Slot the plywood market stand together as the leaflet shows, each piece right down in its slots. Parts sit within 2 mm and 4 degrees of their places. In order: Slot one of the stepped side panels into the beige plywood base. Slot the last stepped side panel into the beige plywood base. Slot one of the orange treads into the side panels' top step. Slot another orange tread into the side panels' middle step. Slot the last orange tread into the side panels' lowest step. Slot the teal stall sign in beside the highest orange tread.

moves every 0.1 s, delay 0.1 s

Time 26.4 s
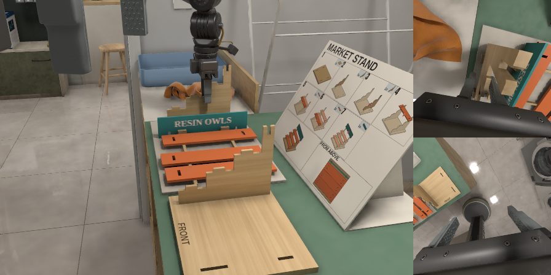C525 R482518321500600500485500401110e436437279 L500602528500600500518500402016e447504537

hold
L500500500
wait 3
L500487500
L500474499
L500459494
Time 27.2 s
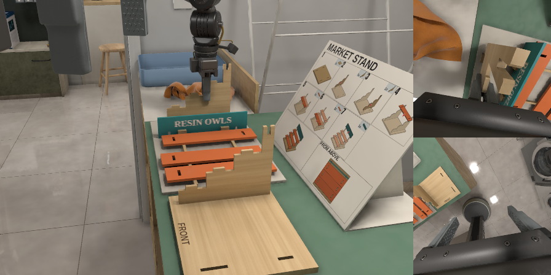C525 R482518321500600500485500401110e436437279 L500598528500600500518500402005e446502538

L499452486
Re500500500 L498451472e499480501
L498456459e506477497
Re500498499 L497464449e513475492
L497470444e518472488
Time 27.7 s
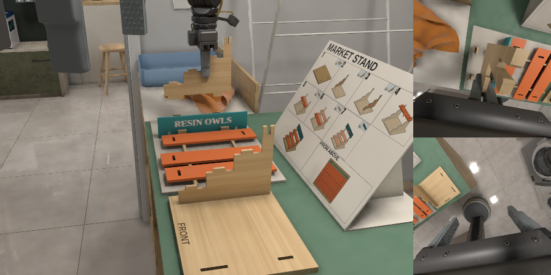C525 R482517321500600500485500401110e436436279 L499577514501600500518500402005e446493538

L497476440e523470483
L496478440e526471479
L496481438e529471475
L496483438e531473471
L497486437
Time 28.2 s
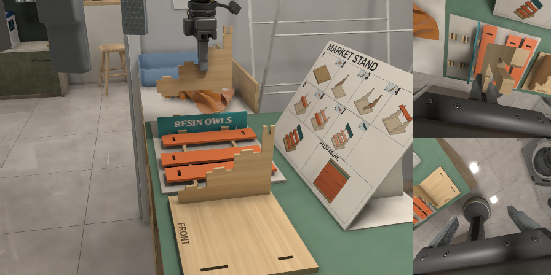C525 R482518321500600500485500401110e436436279 L497567486500600501518501402005e458479528

L497487437
L498490436
L499492437
L502494436e534489452
L503496436e532490448
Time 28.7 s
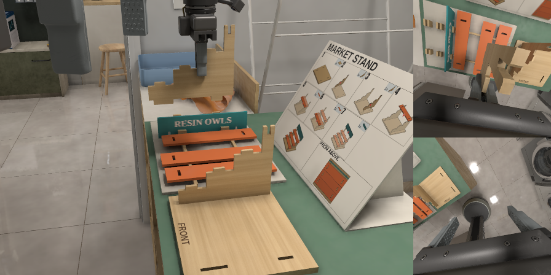C525 R482518321500600500485500401110e436436280 L497563456500600501518500402005e474473508

L506500436e530493446
L508503437
L510507438
L512511440
L515515441
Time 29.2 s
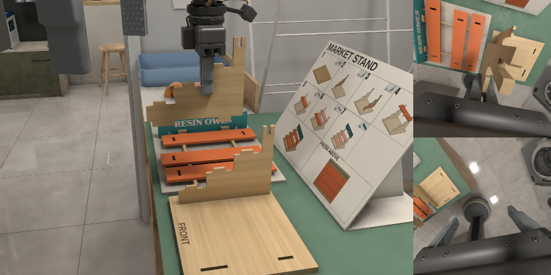C525 R482518321500600500485500401110e436437280 L501565426500600501518501402005e487473481

L518518443
L520523445e512516442
L522526448
L524529449
L525531451500499499500
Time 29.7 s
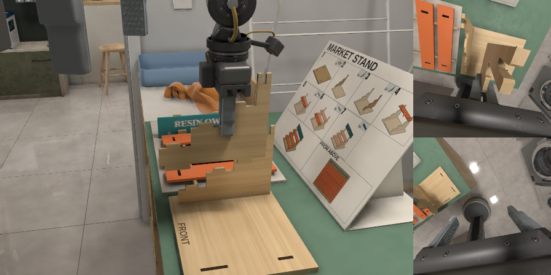C525 R482518321500600500485500401110e436436279 L510576400499600500518500402005e493482453

L525533452
L525533454
L523534458
L520533463
L515530474
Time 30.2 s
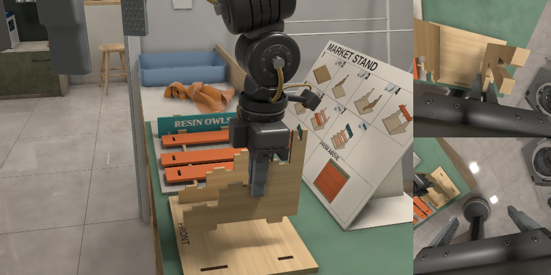C525 R482518321500600500485500401110e436436279 L521592379499600500519500402005e489497425

L509523485
L505514495
hold
hold
hold
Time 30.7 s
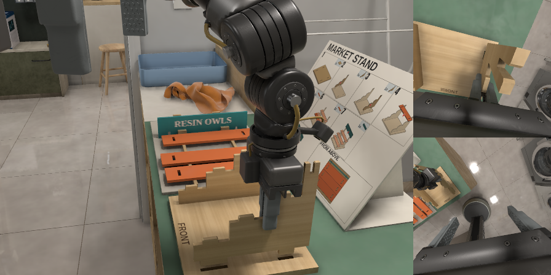C525 R482518321500600500485500401110e436436279 L523598374500600500519500402005e486503417

hold
hold
hold
hold
L500502500
L500505500
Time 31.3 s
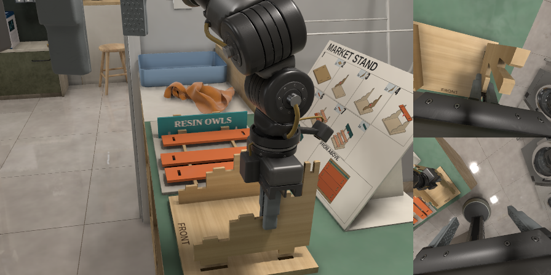C525 R482518321500600500485500401110e436437279 L523598375500600500519500402005e486503417

L500507500
L500506501
L500506501
L500507501
L500509500
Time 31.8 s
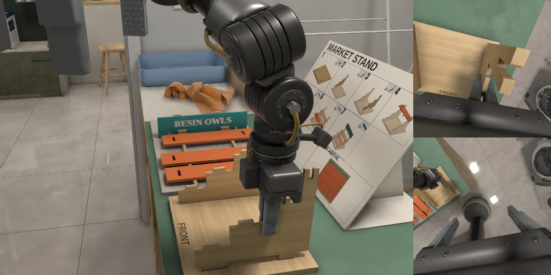C525 R482518321500600500485500401110e436437279 L523601375500600500519500402005e485506417

L499510500
L500507500
hold
hold
hold
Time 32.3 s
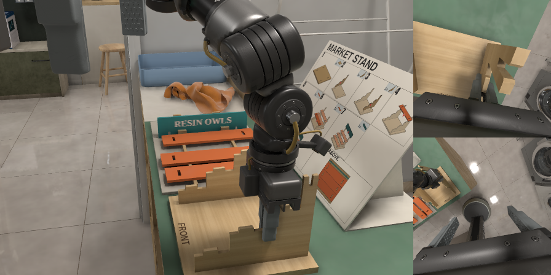C525 R482518321500600500485500401110e436437279 L523604375500600500519500402005e484508416

hold
L500501500500500500515
hold
hold
hold
L499494500500500500505
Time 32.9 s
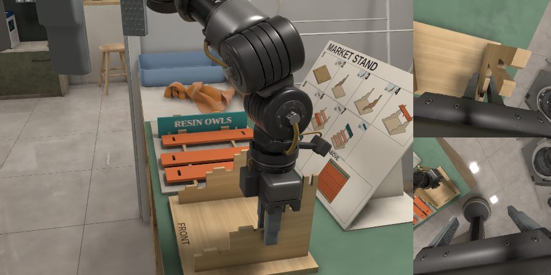C525 R482518321500600500485500401110e436437279 L523604375500600500519500402020e484508416

L499482500
L500469500500500500508
L500460500
L498456505500500501504
L495454516
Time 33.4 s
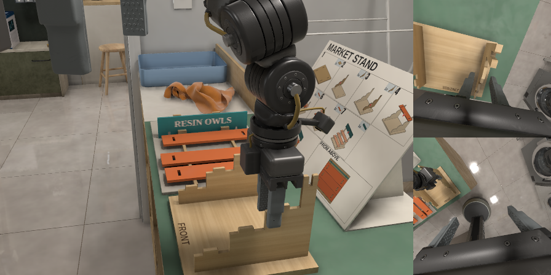C525 R482518321500600500485500401110e436437279 L523590375500600500519500402037e487497420

L491458530500500500508
L488465543
L486475553500500500507
L486484559500500501500
L488493560500500501505
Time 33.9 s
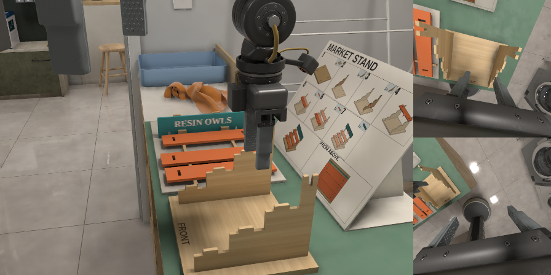C525 R482518321500600500485500401110e436437279 L518575394501600500519500402052e493484446

L492500560
L496508560500500501503e497499557
L499514561
L501519559
L503523557
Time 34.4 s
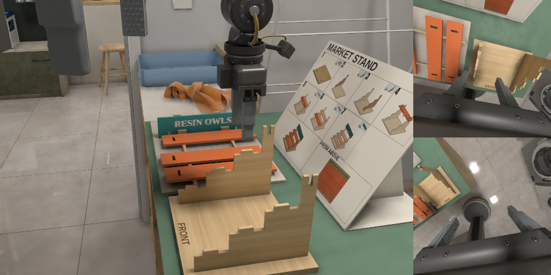C525 R482518321500600500485500401110e436437279 L516579423500600500519500402060e491485473

L505528554500500500503
L505534551
L505538544
L503542534e496523517
L502539522
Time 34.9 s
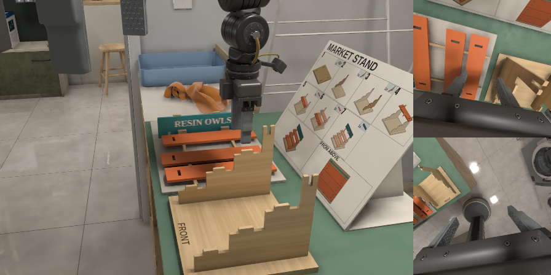C525 R482518321500600500485500401110e436437279 L518595445500600500519500402063e488495488

L501533511
L500522504
hold
hold
L500499500
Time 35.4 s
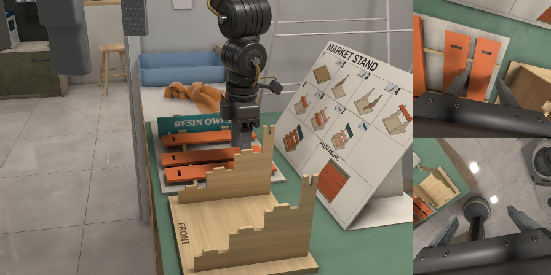C525 R482518321500600500485500401110e436436279 L518605448500600500519500402063e488500489

hold
L500501500
L500508500
L500516500
L500520501
L500520500
